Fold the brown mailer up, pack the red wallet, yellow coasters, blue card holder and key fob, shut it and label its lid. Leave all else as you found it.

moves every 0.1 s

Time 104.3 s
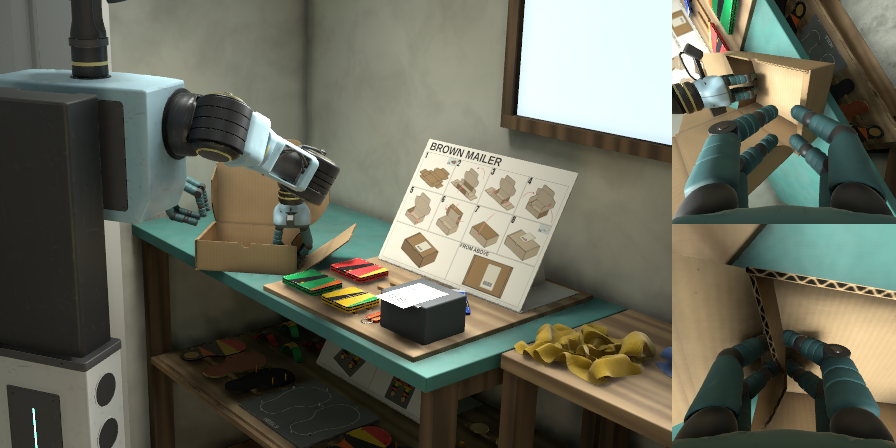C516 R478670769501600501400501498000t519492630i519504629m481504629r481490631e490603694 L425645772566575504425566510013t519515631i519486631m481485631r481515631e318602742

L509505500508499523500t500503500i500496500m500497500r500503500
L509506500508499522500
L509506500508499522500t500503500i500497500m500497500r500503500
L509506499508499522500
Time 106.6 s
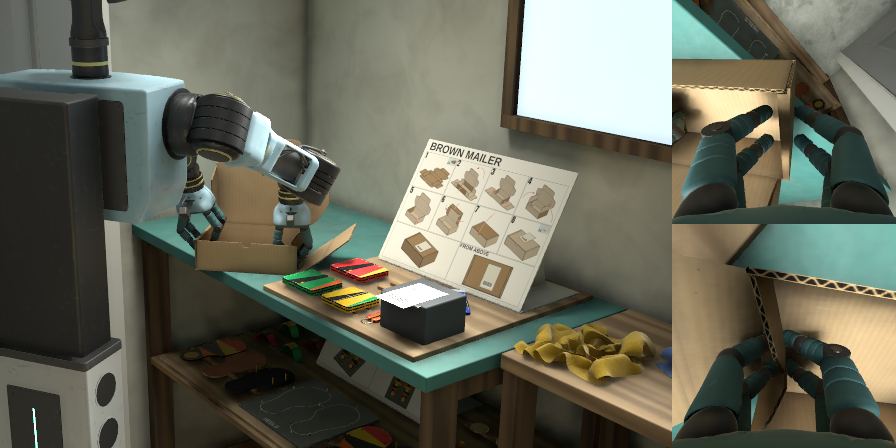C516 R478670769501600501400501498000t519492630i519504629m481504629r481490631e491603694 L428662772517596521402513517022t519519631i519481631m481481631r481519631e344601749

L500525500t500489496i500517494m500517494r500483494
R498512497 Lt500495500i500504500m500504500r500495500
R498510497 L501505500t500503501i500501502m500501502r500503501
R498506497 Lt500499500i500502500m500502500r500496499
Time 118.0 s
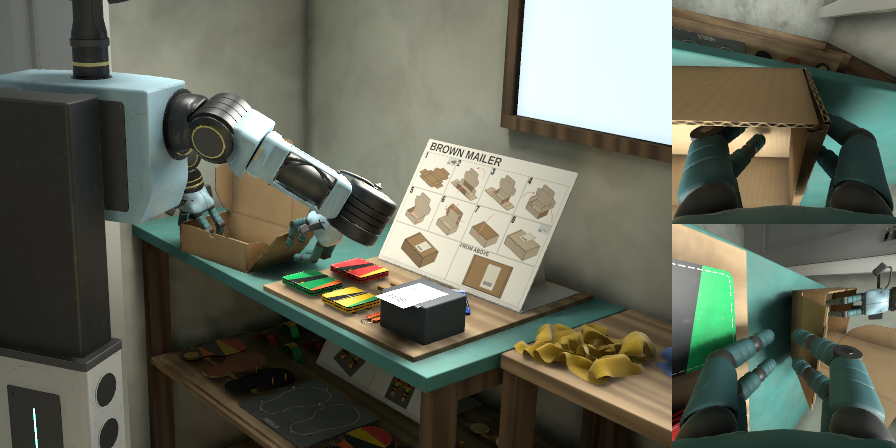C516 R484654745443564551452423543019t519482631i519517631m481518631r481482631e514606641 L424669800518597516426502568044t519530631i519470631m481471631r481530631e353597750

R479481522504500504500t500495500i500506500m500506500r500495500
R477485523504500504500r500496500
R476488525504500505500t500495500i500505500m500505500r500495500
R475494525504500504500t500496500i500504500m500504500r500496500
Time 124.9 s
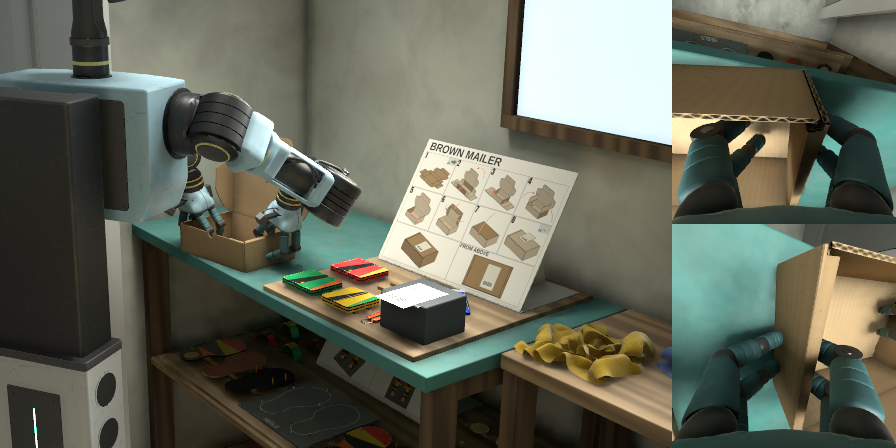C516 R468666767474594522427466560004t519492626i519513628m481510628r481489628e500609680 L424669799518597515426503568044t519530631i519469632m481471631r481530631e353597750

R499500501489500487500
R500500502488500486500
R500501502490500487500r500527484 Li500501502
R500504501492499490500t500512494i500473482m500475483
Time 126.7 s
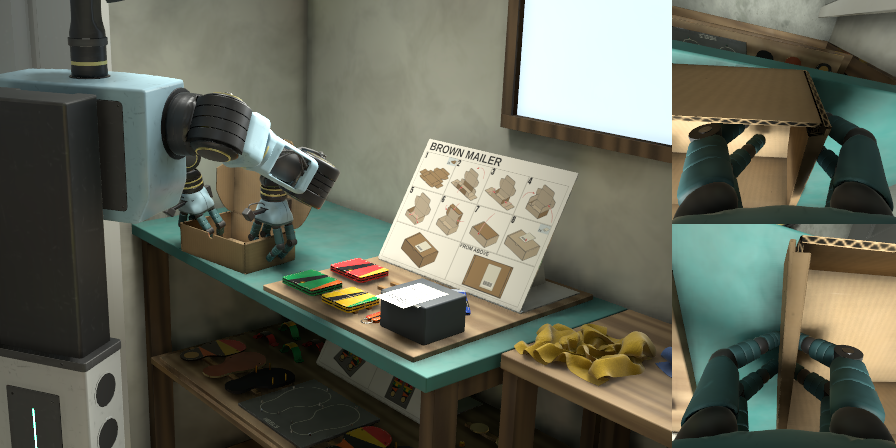C516 R467667767497600503423496564003t519491626i519511626m481508626r481489628e490605693 L424669799518597516426503567044t519530631i519470631m481471631r481530631e353598749

R501501500t500511495i500479489m500481489r500525485
Rt500507497i500485493m500487493r500519489
R501501500t500504499i500490496m500491496r500514493
Rt500502500i500493498m500495498r500511495
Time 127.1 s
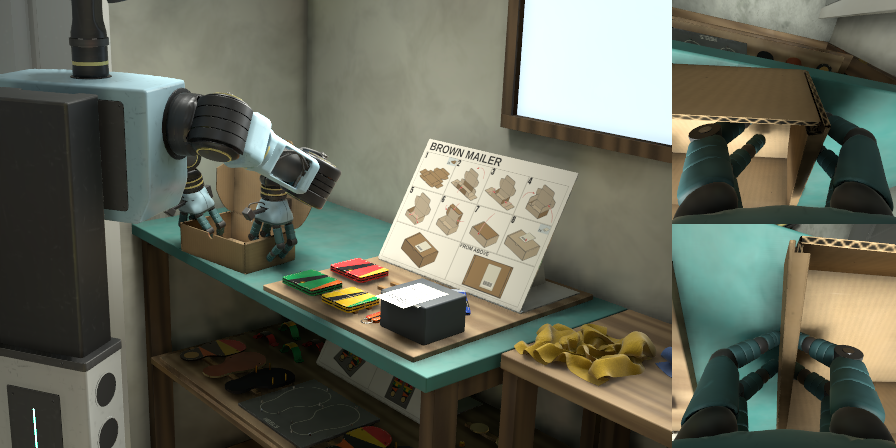C516 R467667767497600503423496564005t519491627i519511627m481509626r481488629e491605693 L425669799518597515426503567044t519530631i519470631m481471631r481530631e353597749

Rt500501500i500495498m500497499r500508496
Rt500499500i500497499m500499499r500506497 Li500503502
Rt500498501i500499500m500501501r500504499
Rt500497501i500500501m500501501r500502499
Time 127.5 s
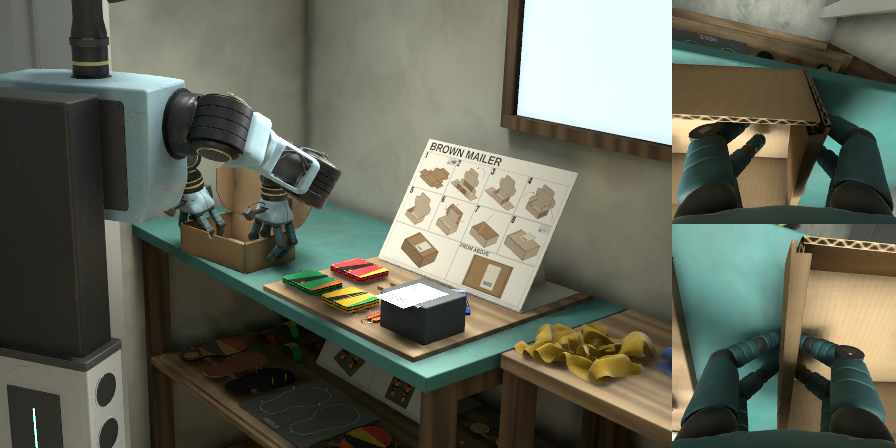C516 R467667767497600503423496564008t519489628i519513628m481511627r481488629e491605693 L425669799518597515426503568044t519530631i519470631m481471631r481530631e353597749

Ri500499500r500503499
Ri500499500
Rt500503500i500495499m500496499r500506498
Rt500501501i500497500m500499501r500503500
Rt500496502i500502501m500504502r500496501
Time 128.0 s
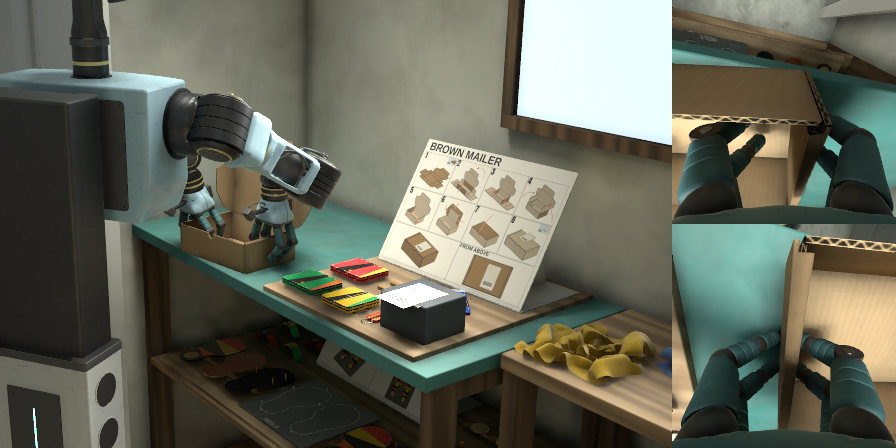C516 R468667767497600503423496564009t519489629i519514629m481511628r481488629e491605693 L425669799518597515426503568044t519530631i519470631m481471631r481530631e353597749

Rt500491502i500506502m500508502r500492502
Ri500506502m500508502r500491502
Ri500505502r500494502
Rr500497501
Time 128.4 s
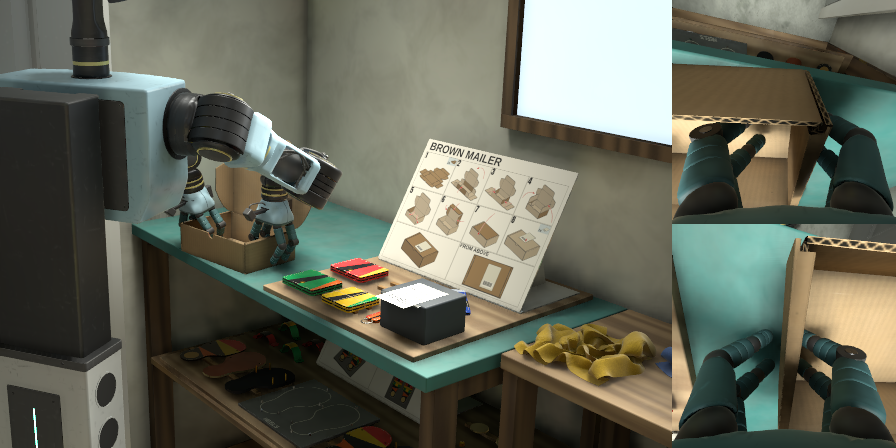C516 R468667767497600503423496564023t519481631i519519631m481519631r481481631e491605693 L425669799518597515426503568043t519530631i519470631m481471631r481530631e353597750

Ri500501500 Li500502503
hold
hold
R500496500500501501500 L497499502
R500491499501503502500t500499500i500501500m500501500r500499500 L497484502
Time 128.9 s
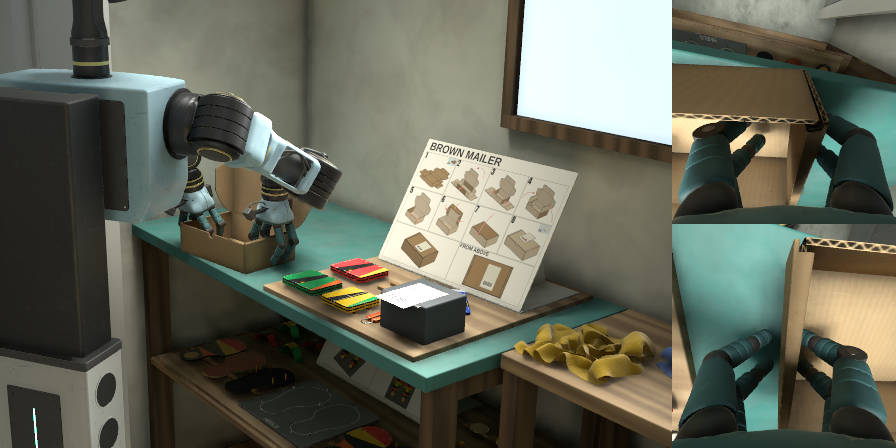C516 R468666767497600503423496564024t519480631i519520631m481520631r481480631e491605693 L424668799517597516426502567044t519530631i519469633m481471631r481530631e353597750

R500485497503504503500 L498464501i500502501
R500481493504505503500 L499447499502500500500t500499500i500501499e489477510
R505483487503504503500 L497443496499499498500i500500498e487476509
R512489483502503503500 L495450495495499495500i500502498
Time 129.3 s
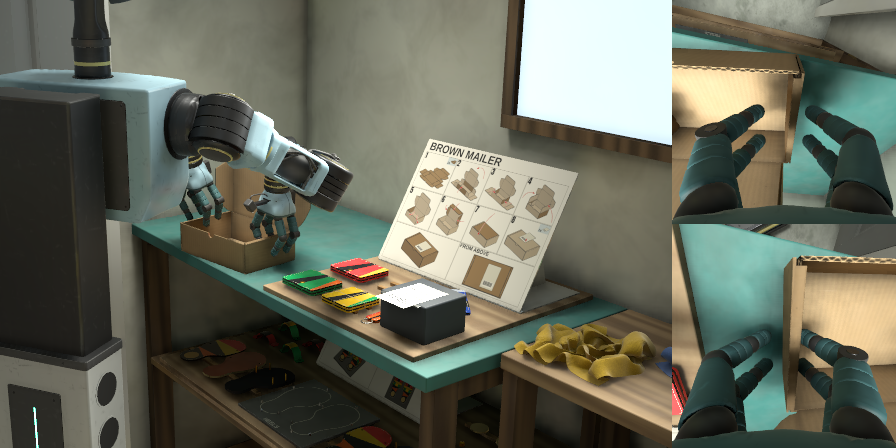C516 R469661765494600507427490568026t519479631i519521631m481521631r481479631e496605689 L424652800518597517426502567041t519530631i519472632m481471631r481530631e348591752

R519495480 L497466495491497491500t500496499i500508497m500506499r500494499
R523499478 L499482494487496488500t500495500i500504499m500504500r500496500
R524500476e520496478 L503493493485496486500m500504501r500496501
R524500475 L504498492484496485500t500497500i500505499m500504500r500496500
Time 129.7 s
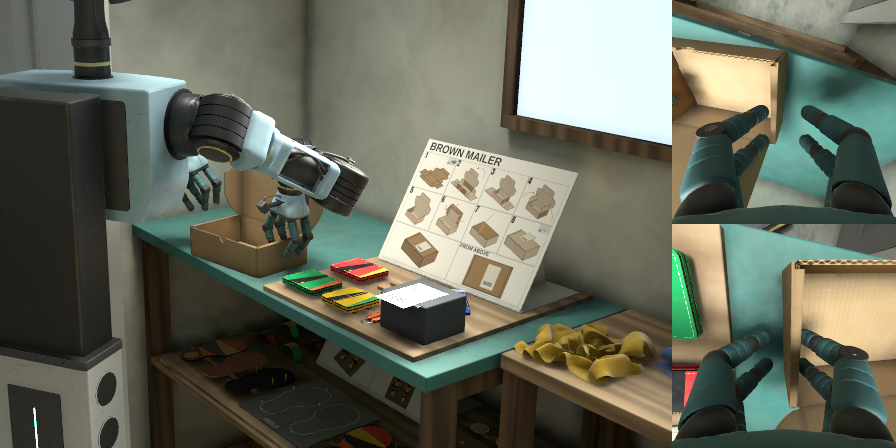C516 R477660757492599508428489568026t519479631i519521631m481521631r481479631e503605681 L424645797531595503425523562032t519525631i519476631m481475631r481525631e343590753

R524500475 L505500492484495484500t500490498i500518495m500516496r500484496
R522498477 L506501492484495484500t500496500i500504500m500505500r500495500
R514493485 L507502492484495484500t500499500i500501500m500502500r500498500
R504485495 L507502492484495484500t500495499i500506499m500507498r500493498
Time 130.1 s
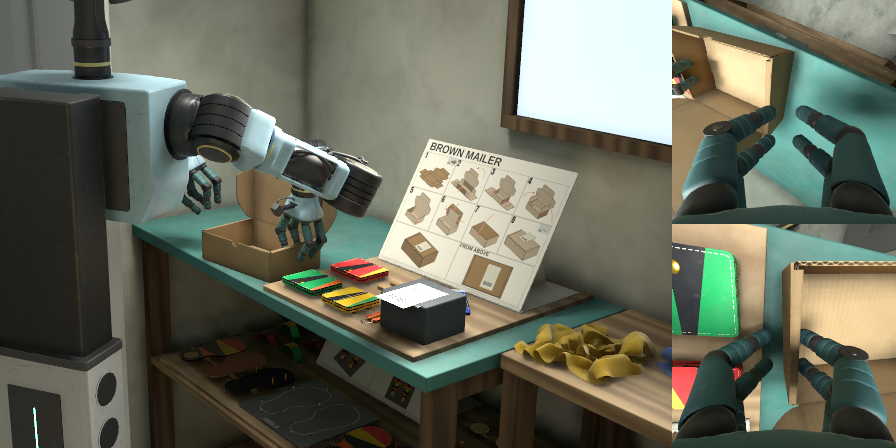C516 R483659751492599508428489568026t519479631i519521631m481521631r481479631e509603673 L427646794549586488428548550019t519520630i519484630m481482630r481518630e342594751

R498475501 L506502493484495484500t500497501i500499502m500501501r500499501
R497470502 L506503493484495484500t500496499i500505498m500507498r500494498
R497477501 L506503492484495484500t500499501i500498502m500500502r500500502
L506503491485495484500t500497499i500505499m500505499r500496499
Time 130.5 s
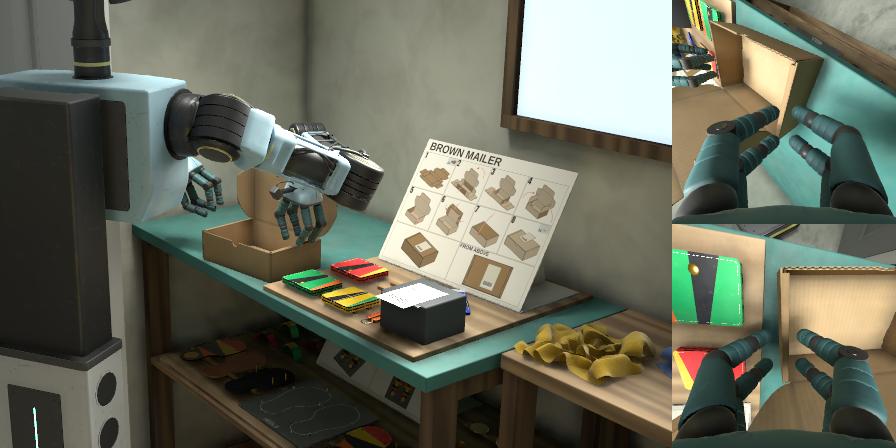C516 R483650751492599508428489568026t519479631i519521631m481521631r481479631e510600674 L430646792565571475437570534012t519516630i519487630m481487630r481514630e342600749

R499496499 L506502492486495486500t500490497i500515495m500513495r500486495
L505502494489496488500t500498500i500502500m500502500r500498500
L503501496493498493500t500492497i500511495m500512495r500488495
L501500497t500502502i500497502m500498502r500502502
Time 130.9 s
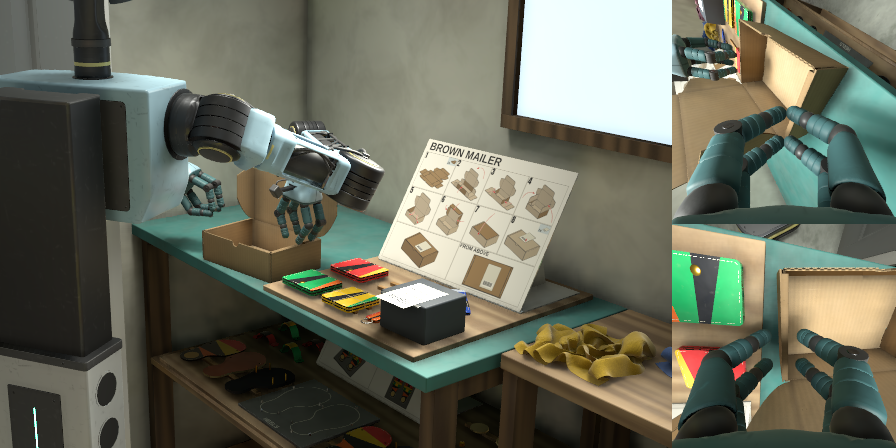C516 R483650751492599508428489568026t519479631i519521631m481521631r481479631e510600674 L432647790575559470445581522000t519509628i519496627m481494628r481507628e343604747

Lt500503502i500492503m500494503r500506503
Lm500493503
Li500494502
hold
hold
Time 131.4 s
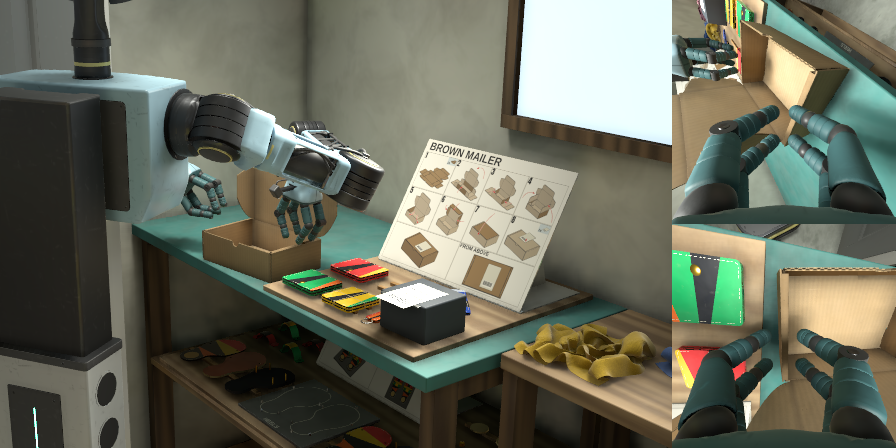C516 R483650751492599508428489568026t519479631i519521631m481521631r481479631e510600674 L432647790575559470445581522009t519513631i519488631m481487631r481513631e343605747

L498499498
R499499498 L498498497
hold
hold
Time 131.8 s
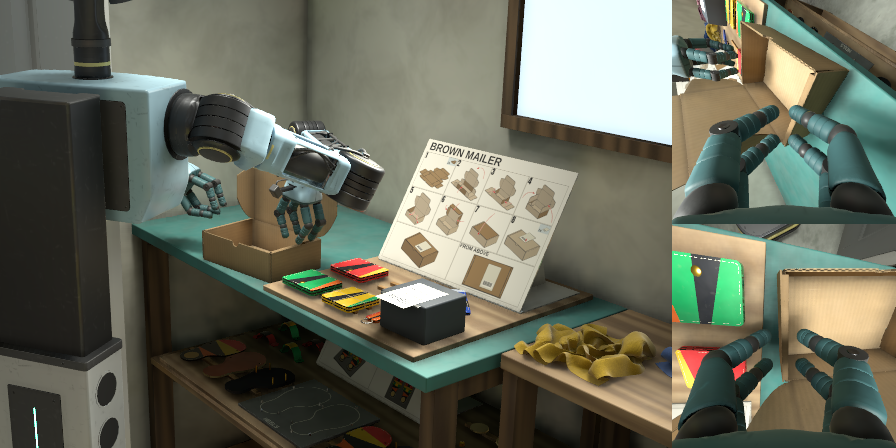C516 R483649751492599508428489568026t519479631i519521631m481521631r481479631e510600674 L432646789575559470445581522009t519513631i519487631m481487631r481513631e342605747

hold
R503499498500496499500t500498500i500502500m500502500r500498500 L499500499
R506498498500492499500t500495500i500504500m500504500r500496500
R509498497500488499500m500504500r500496500 L499501499
R511497497500486499500t500494500i500506500m500506500r500494500 L499501499
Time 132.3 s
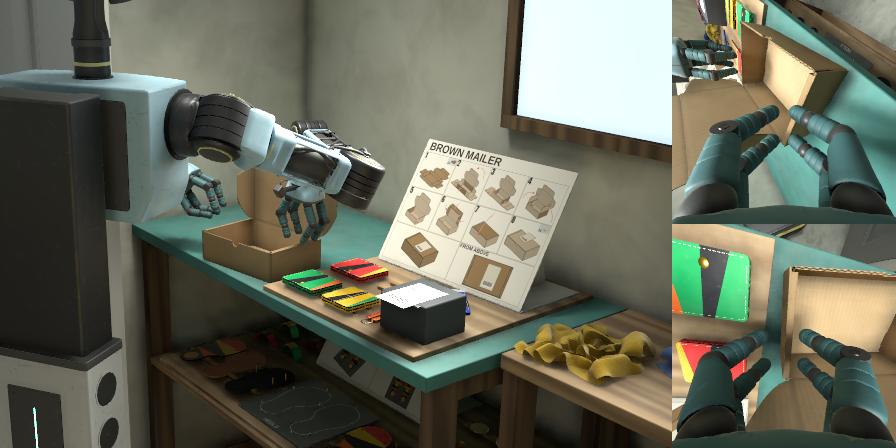C516 R484649751493599507424490564031t519476631i519523631m481523631r481477631e511599673 L432647790575559470445581522009t519513631i519487631m481487631r481513631e342605747

R513497496500484499500i500504500 L499502499
R513497496500483498500t500495500i500506500m500506500r500494500
R513498496500483498500i500504500 L499502499
R513498496500483498500t500495500i500506500m500505500r500495500
